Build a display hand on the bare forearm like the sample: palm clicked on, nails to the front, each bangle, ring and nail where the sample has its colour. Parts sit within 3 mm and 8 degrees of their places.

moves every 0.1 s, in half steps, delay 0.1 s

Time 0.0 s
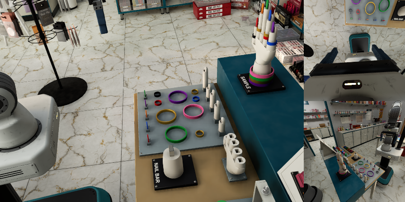C537 R452582459501600499520499402110e369510420

hold
R504502501500504500500
R514508500500512500470
R529524502500526500500
R545546501500542500500
R557564504500552500500
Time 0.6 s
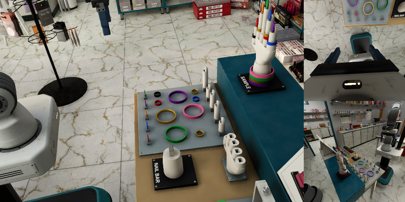C537 R458587459501600499501499400083e375510423

R563572503500556500500
R563576503500558500500
R561578503500558500500
R561578503500558498500
R561578503500558498500
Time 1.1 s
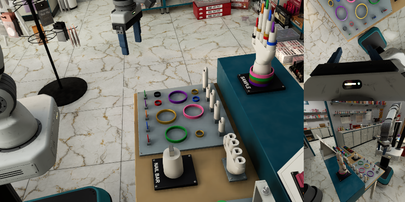C537 R475608460500600499449499414080e395513430

R561580503502556498500
R561582503502556498500
R561582503500556500500
R559584503500556500500
R559584503500554498500
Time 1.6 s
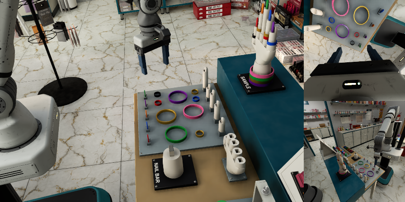C537 R492630460500600500412500452080e417523436

R557584504500554498500
R553580504500550498500
R545574503500542500500
R531556502502530500500
R518538499502516498500
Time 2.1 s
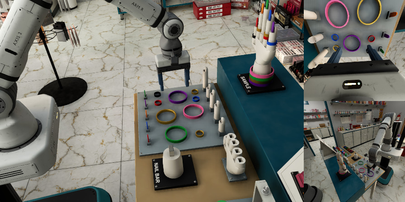C537 R505651461500600500400500491080e434535440

R508520499500508498500
hold
hold
hold
hold
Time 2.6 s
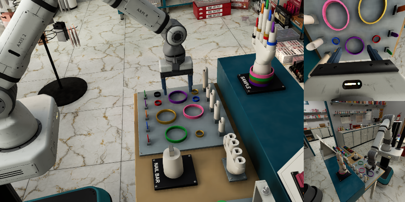C537 R506653461500600500400500495080e436537441

R500502500
R498512502500498500500
R498524502
R498526502
R500520500
R500510500
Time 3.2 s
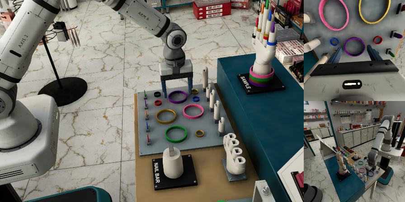C537 R505658462500600500400500494080e438539442

hold
hold
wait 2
R500500500500500500483
hold
hold
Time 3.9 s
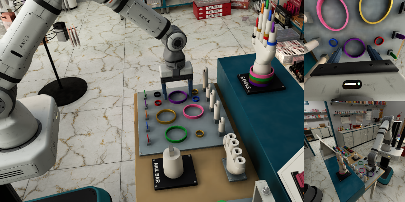C537 R506659462500600500400500494073e438539442

hold
hold
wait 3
R499490490
R496478476
R495464450
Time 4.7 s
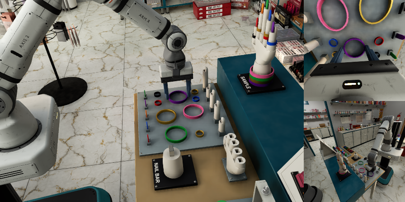C537 R505657460500600500400500494067e437538440

R493458428
R493454414
R491454408
R490456406
R490460404
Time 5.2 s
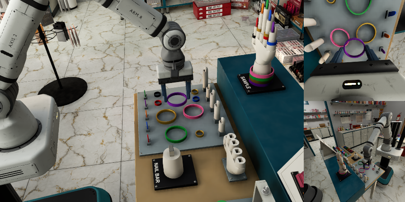C537 R503646439501600500400501494067e430530428

R490462404
R490462404
R492464404
R492464404
R492468402
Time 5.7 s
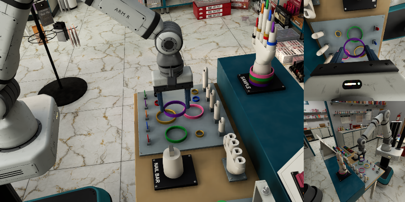C537 R500636414500600500400500494067e423525417

R490470402
R489476400500500500500
R490480402
R492490408
R493504422
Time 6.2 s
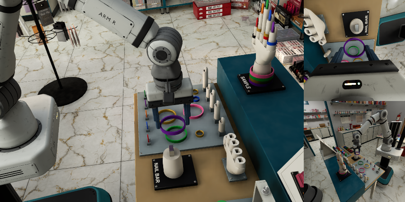C537 R498629387500600501400500494067e420524407

R495516450
R498518476
R499512492
hold
hold
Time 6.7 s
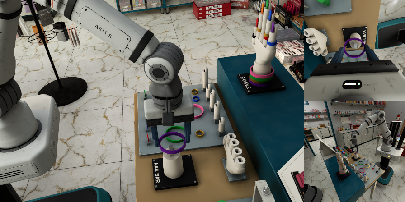C537 R497632378500600500400500494067e422526403

hold
hold
R496520501
R492542499
R494552499
R498550500
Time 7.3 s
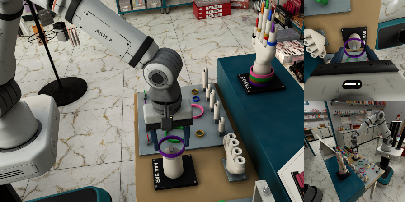C537 R496638378500600500400500494067e424527402

R500556500
R500564500
R500562500
R500552500
R500536500
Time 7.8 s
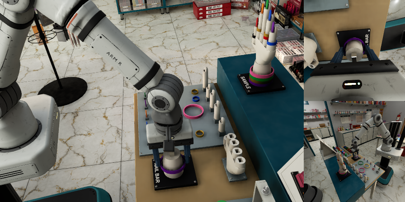C537 R496654378500600500400500494067e432533400

R500522500
R500510500
hold
hold
R500500500500500500511
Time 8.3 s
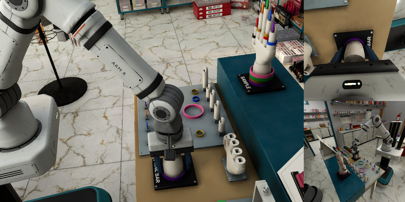C537 R496658378500600500400500494067e433535399

hold
hold
hold
hold
hold
R499486506
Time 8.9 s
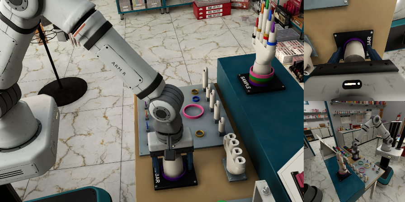C537 R496658378500600500400500494078e433535399

R499472518
R497464549500500500503
R496466580
R495474600
R495484606
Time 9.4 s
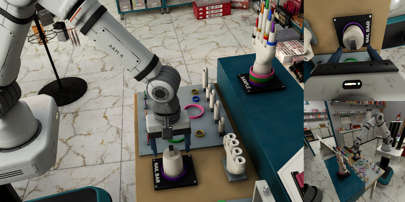C537 R495650393500600500400500494081e428529408

R495492606500500500500
R496498608
R494504608500500500500
R493508606
R494514598
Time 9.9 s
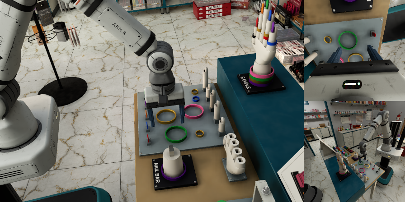C537 R494650422500600499400500494081e427527422

R496520583
R498524555
R500520528
R499510510
R499504504
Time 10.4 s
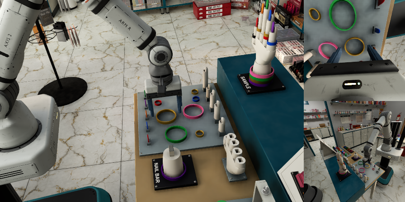C537 R493655435501600499400500494081e430530428

hold
hold
hold
R500510500
R500520500
R500520502
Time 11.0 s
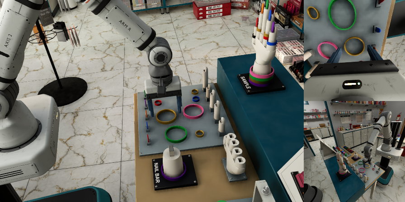C537 R493657436500600500400500494081e431531428

R500514502
R498508500
hold
hold
R500500500
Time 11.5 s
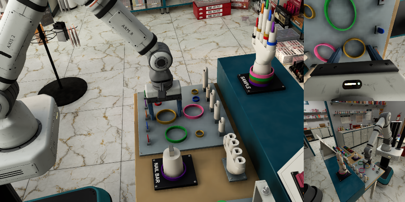C537 R493660436500600500400500494081e432532429

hold
hold
hold
R500500498498500500482
R502500498
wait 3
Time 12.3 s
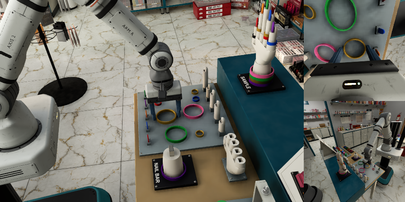C537 R494660436500600499400500494069e433532429

hold
R500498500500500500494
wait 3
R499486494
R500470486
R501452465
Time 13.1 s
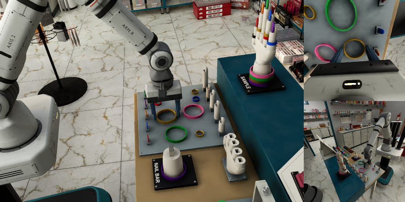C537 R494658435500600499400500494068e431530428

R504440443
R503436427
R502440417
R503446413
R505450408
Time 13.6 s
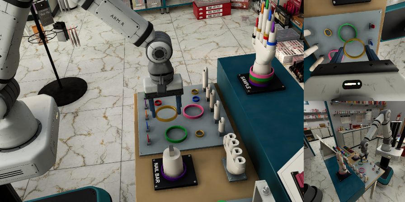C537 R494643417500600499400500494068e422524418

R504456406
R504460406
R504466404
R504474402
R503492411
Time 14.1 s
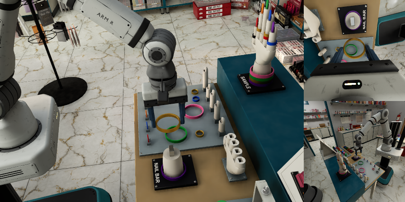C537 R495632392500600499400500494068e419523409

R503508425
R503518453
R501520478
R499514494
hold
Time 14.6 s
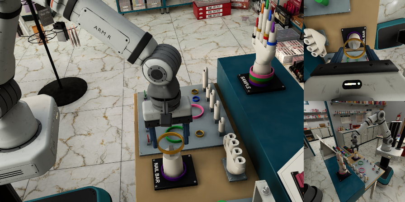C537 R495634378500600499400500494068e422526403

hold
hold
hold
R500516502
R500532502502500500500
R502542500
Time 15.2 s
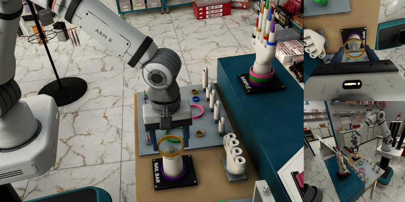C537 R495638378500600499400500494068e423527403

R502544500
R500550500
R500556500
R498554500
R498546500
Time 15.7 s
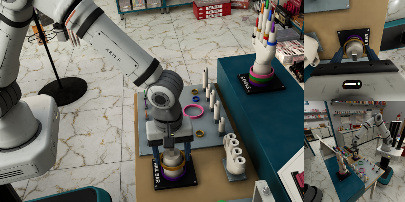C537 R496652378500600500400500494068e430532401

R500532500
R500520498
hold
R500502500
hold
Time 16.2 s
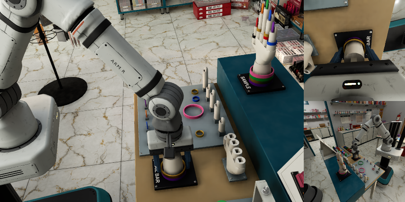C537 R496657378500600500400500494068e433534400

hold
R500500500500502500510
hold
hold
hold
hold
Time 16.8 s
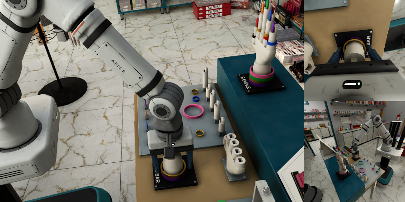C537 R496657378500600500400500495078e433534400

hold
R500484500
R501466504
R501446520
R504440540
R508456568
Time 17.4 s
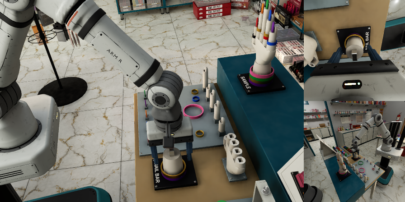C537 R496647382500600499400500495078e428530403

R511480589
R513506601
R511524600
R509538588
R508544570
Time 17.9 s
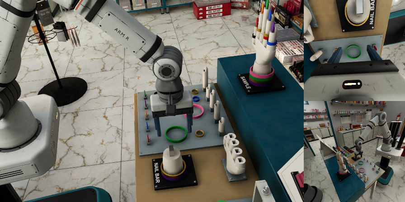C537 R499649407500600499400500495078e430530415

R504538544
R503528522
hold
R500504502
hold
